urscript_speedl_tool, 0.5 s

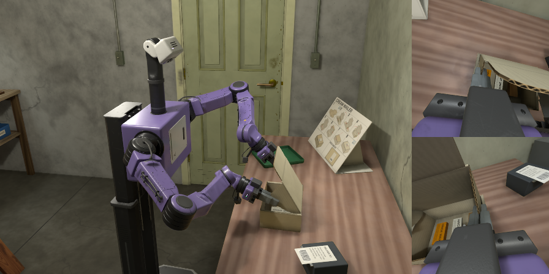R 241 799 1286, 88 36 -29, -32 3 -95, 6. L 298 758 1486, 68 71 -16, -20 -2 -98, 3. Base. Camera 1736, -1 38 93, 100 3 0

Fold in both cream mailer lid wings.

speedl(in_tool([-0.020, 0.007, 0.000, 0.07, 0.18, -0.08]), a=5) # right
rq_move(255) # right
speedl(in_tool([-0.021, -0.004, 0.002, -0.02, 0.18, 0.09]), a=5) # left
rq_move(255) # left
set_base([0.000, 0.000, 0.000])
